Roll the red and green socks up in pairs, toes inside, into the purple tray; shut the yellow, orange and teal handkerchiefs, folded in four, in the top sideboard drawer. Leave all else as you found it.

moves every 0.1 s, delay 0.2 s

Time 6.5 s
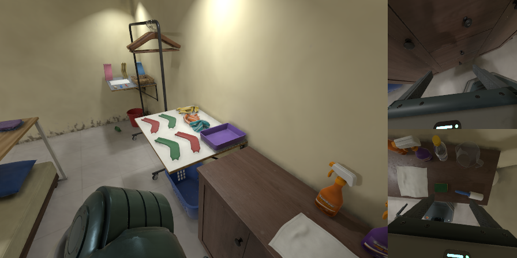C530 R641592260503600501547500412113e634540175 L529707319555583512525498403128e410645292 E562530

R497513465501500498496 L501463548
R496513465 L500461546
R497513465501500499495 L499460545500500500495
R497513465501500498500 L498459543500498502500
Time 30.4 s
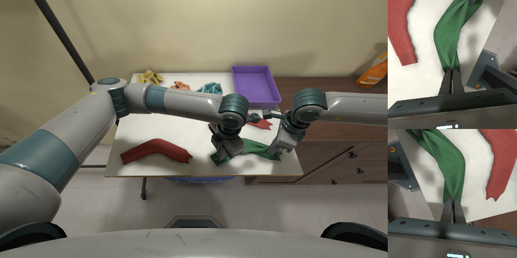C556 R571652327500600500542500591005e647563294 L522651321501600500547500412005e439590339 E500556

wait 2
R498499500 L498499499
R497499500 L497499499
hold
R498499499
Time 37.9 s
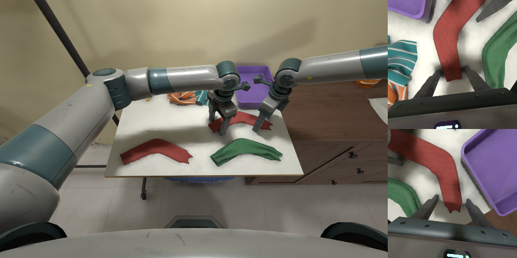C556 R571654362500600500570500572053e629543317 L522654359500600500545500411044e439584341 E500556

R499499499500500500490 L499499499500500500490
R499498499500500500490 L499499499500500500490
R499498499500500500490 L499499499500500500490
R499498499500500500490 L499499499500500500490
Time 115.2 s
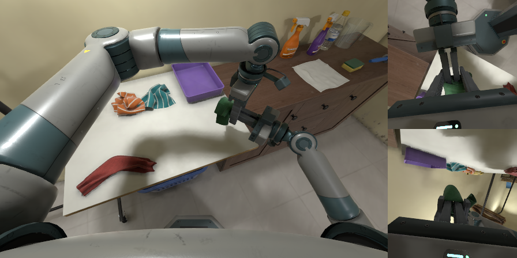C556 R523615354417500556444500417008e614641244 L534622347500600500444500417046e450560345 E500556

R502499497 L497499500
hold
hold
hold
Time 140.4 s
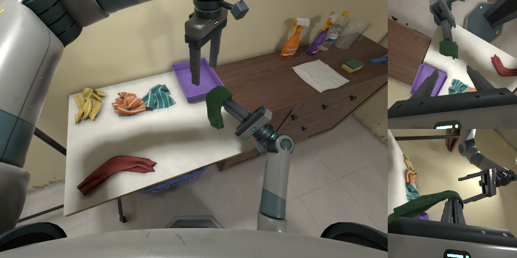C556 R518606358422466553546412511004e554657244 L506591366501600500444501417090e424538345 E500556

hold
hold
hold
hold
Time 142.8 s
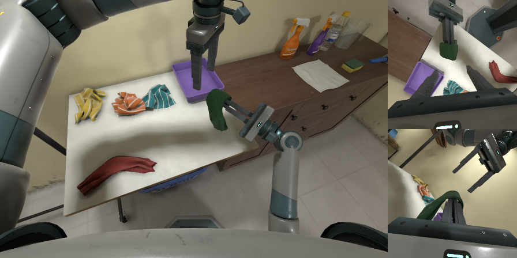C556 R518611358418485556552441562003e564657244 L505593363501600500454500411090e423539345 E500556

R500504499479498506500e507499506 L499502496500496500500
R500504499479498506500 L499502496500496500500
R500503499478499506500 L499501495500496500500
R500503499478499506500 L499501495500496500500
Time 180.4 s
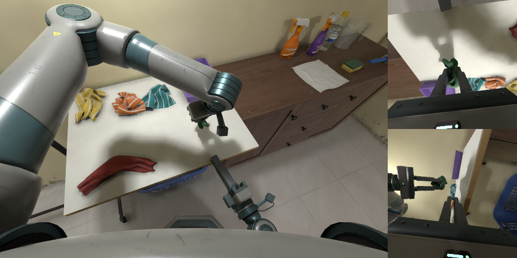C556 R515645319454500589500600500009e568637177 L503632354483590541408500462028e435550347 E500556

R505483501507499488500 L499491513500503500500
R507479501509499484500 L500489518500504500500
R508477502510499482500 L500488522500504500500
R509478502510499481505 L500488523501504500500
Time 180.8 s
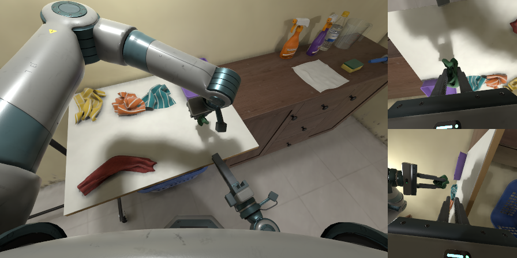C556 R516641319453499588512599507014e569637177 L503629358484590541406500465028e433548347 E500556

R509478502511499480500 L499489523501505500500
R510479502511499480500 L500489523501505499500
R510481503511499480500 L500490524501505499500
R510484503511498481505 L500491524500505500500
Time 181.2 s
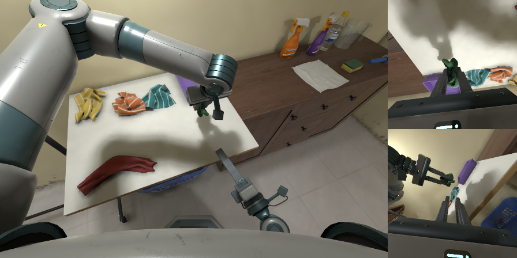C556 R520633320452500588535592520019e569637178 L503626366486590542405500470028e430545347 E500556

R510485504512498481500 L499492524500505500500
R510486505512498481500 L500492524500505500500
R510485506513499482500 L500493524501505500500
R510486506513499482504 L500493524501505500500
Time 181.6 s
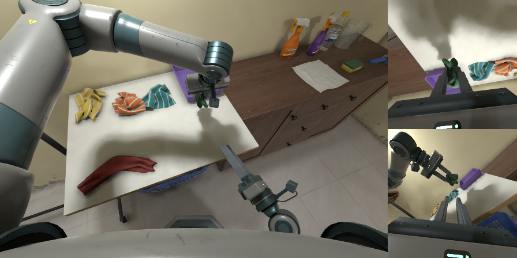C556 R524627322449499586557575534024e576638181 L503623376489590543403500476028e428543346 E500556

R511487507512498481500 L500494525501505500500
R511487508512498481500 L500495525501505499500
R511488509512499481500 L500496525501505499500
R510489509512499481505 L500497525501505500500
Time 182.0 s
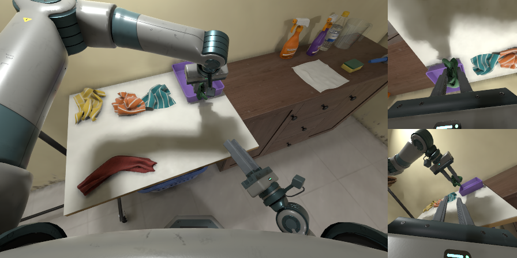C556 R527624324447498585569557544028e586639187 L503621384492589544402500481028e426542346 E500556

R510489509512499481500e525500519 L500497525500505500500
R511490509512498482500e528499520 L500497525500505500500
R511490510513498482500e529497521 L500497525501506500500
R511491510512498481504e529496521 L500498525501505500500
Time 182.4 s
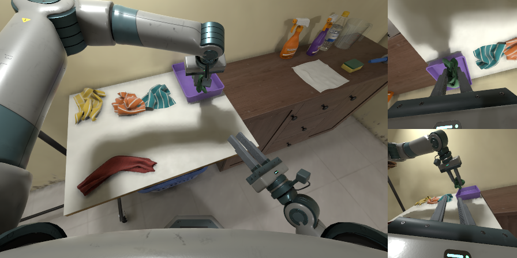C556 R532620328445498584579530553033e595639193 L503620394495590544401500488028e426543346 E500556

R510492510512499481500e529495521 L500498525501505499500
R510493509512499481500e529494521 L500499525500505499500
R509494509512499481500e529493520 L500500524501504500500
R509494509513498481504e529491520 L501501524501504500500
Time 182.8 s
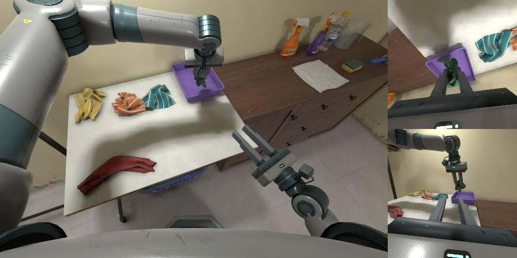C556 R535618332444499583582507556037e606637200 L504620402497589545400500494028e426543346 E500556

R509495509513498482500e529489520 L501503524501503500500
R509495508513499482500e529487519 L501504524501503500500
R508495508514499483500e529486519 L501506524501503499500
R508495507514499483500 L501506524501503499500
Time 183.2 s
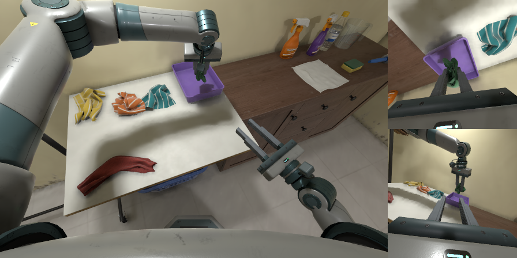C556 R538616335442499581580479557041e616633206 L504622411499589545400500498028e429545346 E500556

R508496508514498483500 L500507523501503500500
R508495508514498482506 L501508523500503500500
R508496508514499482500 L501510522500503500500
R508496508514499483500 L501511522501503500500
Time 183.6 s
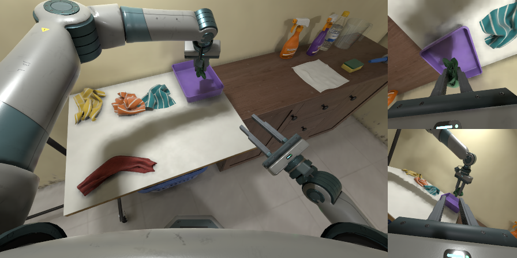C556 R542615338440498580571454553042e627627213 L505625419500589545400500501028e432549346 E500556

R508496508514499483500 L500512521501503500500
R507496507514498483500 L499514519501504500500
R507497507514498483500 L498516517501504499500
R508497508515498482500 L497518515e509514499
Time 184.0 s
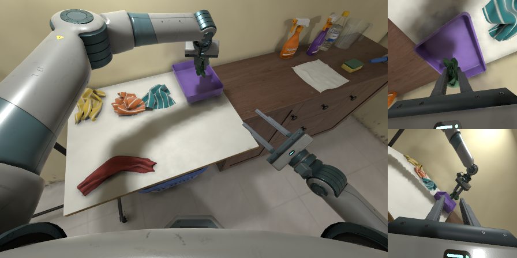C556 R545614341438497578556429543047e634621218 L505630428502589545400500506028e437553346 E500556

R507497508515499482500 L496520511501502499500e509514500
R507497508514499483500 L495521508
R507497508514499483500 L494522505
R507497508514498483504 L493523503
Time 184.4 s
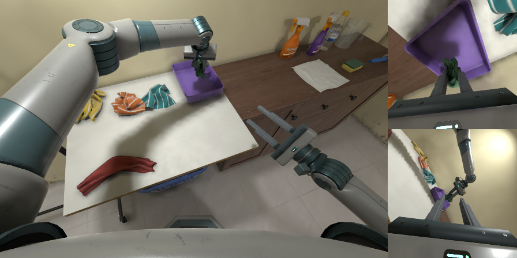C556 R547613344436497577541414531047e641615224 L504636432504589545400500508028e439557346 E500556

R507497507514498483500 L491524502
R507498508514498483500 L489522502
R506499508514499482500 L486521501
R506498507514499483500 L484518500
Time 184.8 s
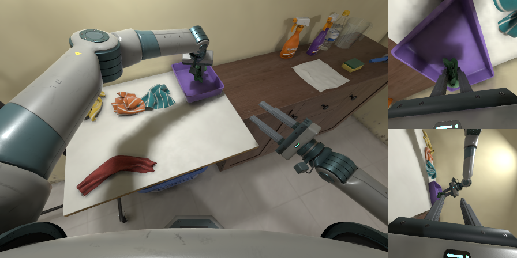C556 R550612347434498575521404516051e646608229 L502645433504589545400500508028e439563346 E500556

R505499506512499485500 L485514499
R504499504509499489503 L487510499
hold
R500499501502500497495 L495501499
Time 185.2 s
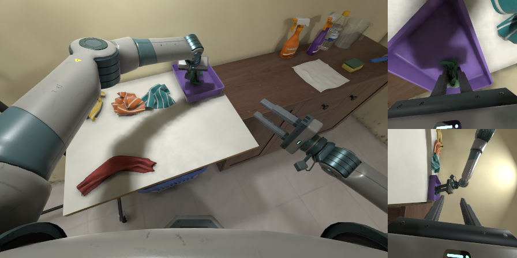C556 R552612350433499574503400502054e648605232 L497650434504589546400500508028e436566345 E500556

R499499500
hold
hold
L499499499
hold
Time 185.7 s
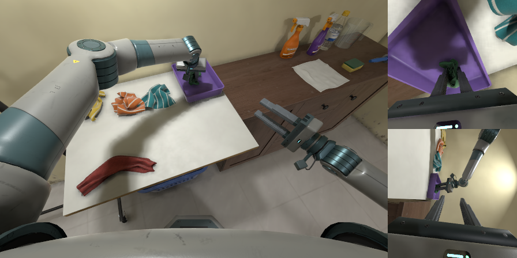C556 R553612350433500574501400500049e649604233 L496651434504589546400500508028e435567345 E500556

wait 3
R498499498
L498498499
hold
hold
L499499499
hold
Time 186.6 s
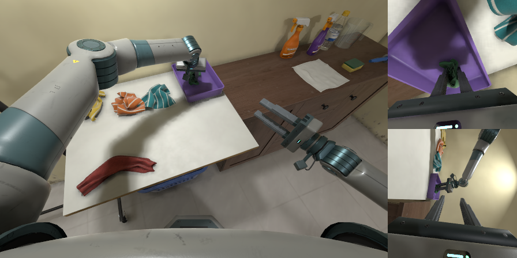C556 R552612350433500574501400500049e649604233 L496651434504589546400500508028e435567345 E500556

L500499499500500501503
hold
L501500498500500500503
hold
L501501498500500500504
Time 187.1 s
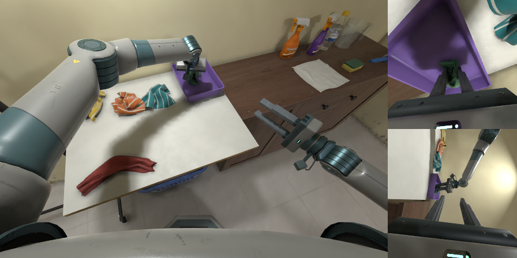C556 R552612350433500574501400500049e649604233 L496651434504589546400500508034e435567345 E500556

L501500499
L502500499500500500504
L502500499
L502500498500500500504
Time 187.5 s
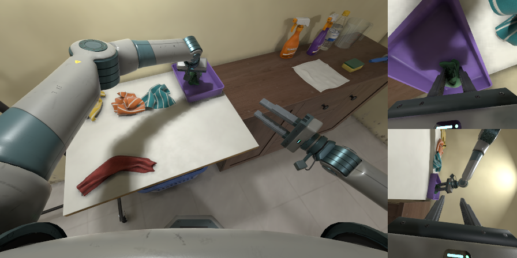C556 R552612350433500574501400500049e649604233 L497651434504589546400500508043e436567345 E500556

L502500498
L502500498500499500504
hold
L502500498499500500509
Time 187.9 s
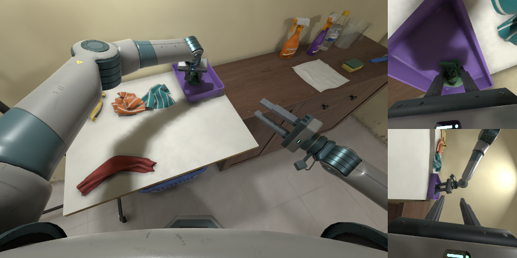C556 R552612350433500574501400500049e649604233 L498651434503589545400500508050e437567345 E500556

L502500498
L502500498500500500525
L502499499
hold
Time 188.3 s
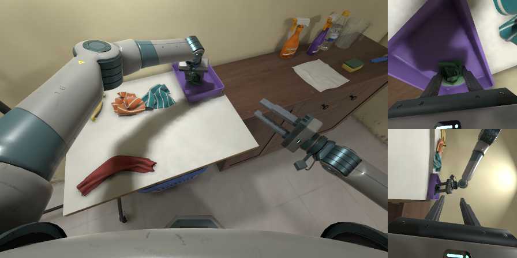C556 R552612350433500574501400500049e649604233 L499651433503589545400500508085e438567345 E500556

L501499499
hold
hold
hold
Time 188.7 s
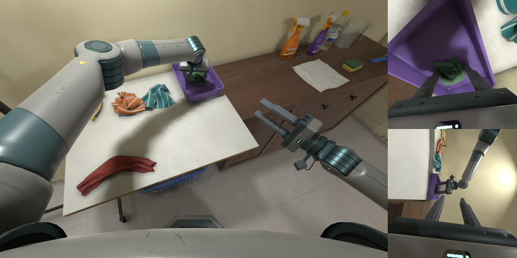C556 R552612350433500574501400500049e649604233 L499651433503589545400500508084e439567345 E500556

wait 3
R499498499503500497500 L498495498
R499498500506500494500 L498491497500500500503
R500498500510500490500 L498485495
R500499500512500487500 L498481494500500500505e496486502
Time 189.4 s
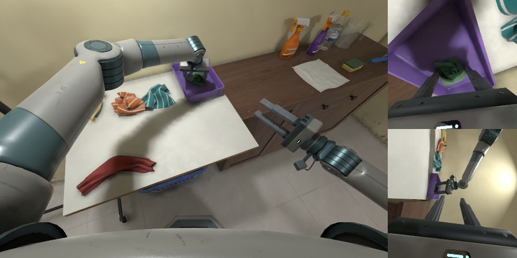C556 R552612350433500574498400497049e649604233 L499650433503589545400500508085e438567345 E500556

R501499500514500485500 L498478493
R500499500514500484500 L497478491
R500499501514500484500 L497479490
R500499501515500484500 L496479490
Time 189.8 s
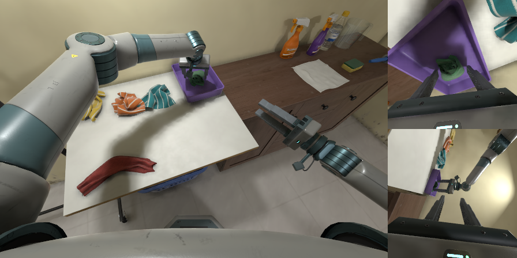C556 R553612351432499574481403482049e648605233 L499644431503589545400500507090e435562346 E500556

R501499501515500484500 L497480489
R501499500515500484500 L496480488500500500504
R501499500514500484500 L496480486
R500499500514500484500 L495481485
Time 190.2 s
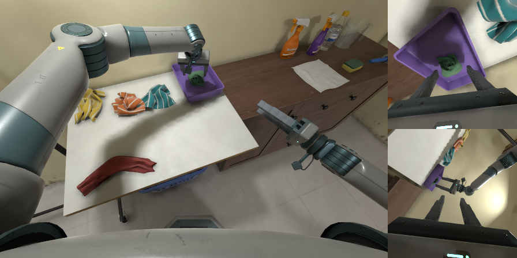C556 R553612351432500574461416464049e649604233 L498637427503589545400500508094e430557346 E500556

R500498501515500484500 L494482485500500500497
R500498501515500484500 L495483484
R501498501515500484500 L495484484
R501499500514500485500 L494484484
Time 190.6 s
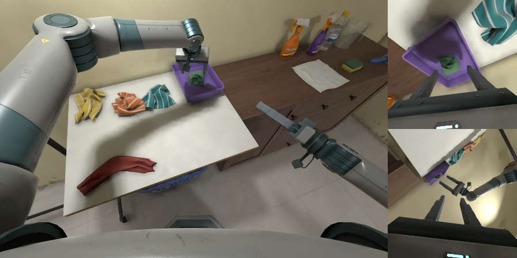C556 R554612352432500574446432450049e649604233 L496631422503589546400500507091e425553346 E500556

R500499500512500487500 L495487486
R500499500509500490500 L495491488
R499499500506500494500 L497494492
R499499499
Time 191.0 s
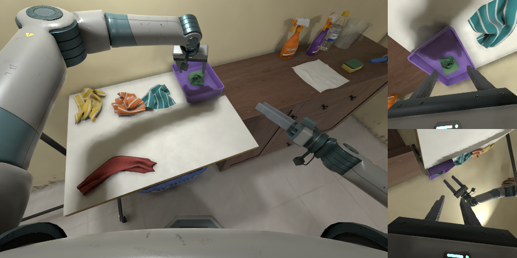C556 R554612353432500574437449442049e649604234 L495627418503589546400500508091e420549345 E500556

hold
hold
R500499499502500497500 L496499493499497499500e500496500
R500499500506500494500 L493499485498493498500e497497500
R501498500510500490500 L489500475496489497500e490496498
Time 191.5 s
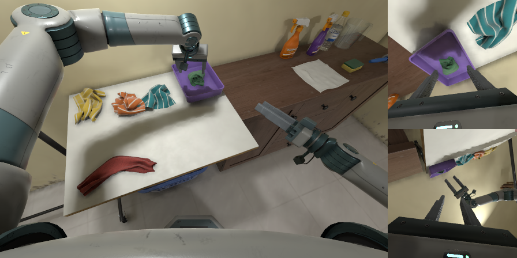C556 R554612353432500574436451441049e649605234 L495626417503589545400500507091e420548345 E500556

R501498500513500486500 L486500467495485495503e484499497
R501499500515500484500 L483500463495483495500
R501499500516499484500 L483500461495482494495
R501500501516499484500 L482502460494482494500
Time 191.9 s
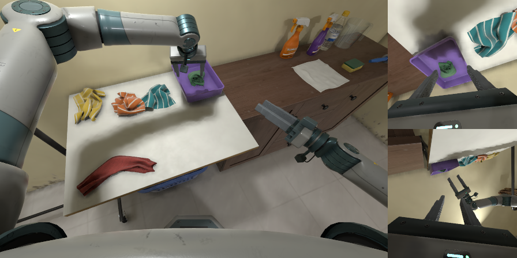C556 R555612353432499573431467436049e648605233 L491626409501591542400504493094e414547344 E500556

R502499501516500484500 L482502459494482494500
R502498501516500483500 L481502459494482495500
R502498500516500483500 L481502458494482495500
R501499500516500483500 L480502458494482495500
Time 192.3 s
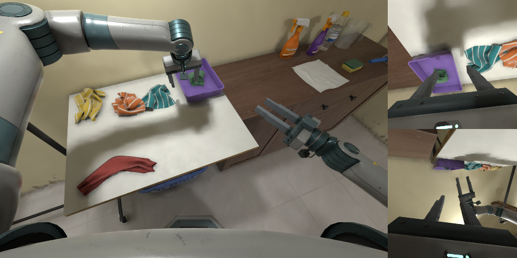C556 R556612354431499573427494432049e648606233 L485627395499593536405510471090e406548342 E500556

R501499500516500484500 L480502458494482495503
R501499501516499484500 L480502458494481495500e477504492
R502499501516499484500 L480502458493481494494e477503491
R502499501516500484500 L480502458493482494500
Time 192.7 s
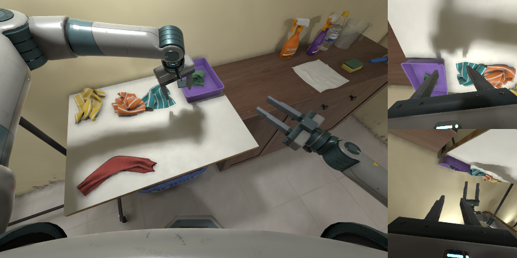C556 R556612354431498572429522433049e647607233 L479628381498595530414514451093e398550339 E500556

R501499500515500484500e499501502 L479503458494482494495
R501499500515500484500 L479503457494482495500
R501499501516500483500 L478503457494482495500
R501499501516500483500 L478503456494482496500
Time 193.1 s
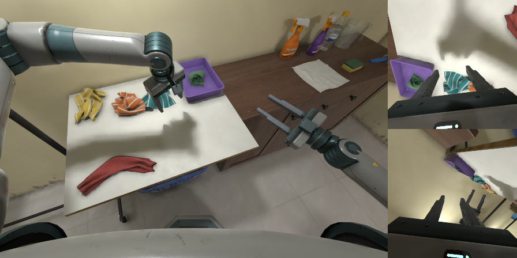C556 R557612355430498572436548439049e646608232 L472629367499597523429515432086e389551335 E500556

R501499501516499484500 L477503456494482496500
R502499500516499484500 L475504455494482497503
R502499500516500484500 L474506454493483498500
R502499500516500484500 L473507454494483499496
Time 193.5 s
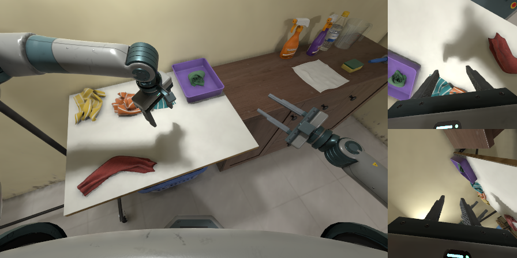C556 R558612355429499571450572452049e645611232 L463631350500599515449513415089e379554330 E500556

R501499501516500484500e498504502 L473507455494484499495e477505483
R502499501516500483500 L473509455494484499500
R502499501516500483500 L474510455493483499500
R502499501515500484500 L476513457493482499500
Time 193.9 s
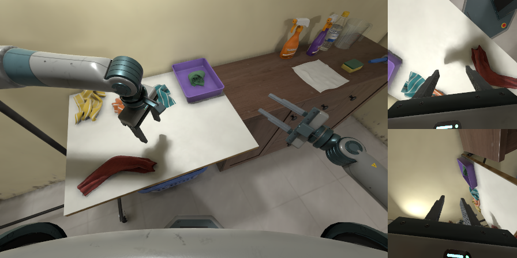C556 R559612356429499571464587466049e644613232 L455633336500600510465509407084e370556323 E500556

R502499500515499484500 L479515460493483499500
R502499500516499484500 L484523465495486500500
R502499501516500484500 L489529470497491500500
R501500501513500486500e490512499 L493531478
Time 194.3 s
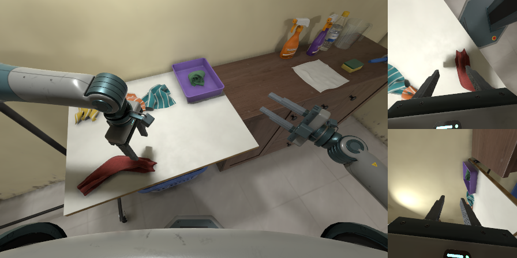C556 R560612357429500570483597483049e642615231 L447638322500600502485502401084e363561316 E500556

R501500500510500489500 L496526486
R501499500 L498517493
hold
hold
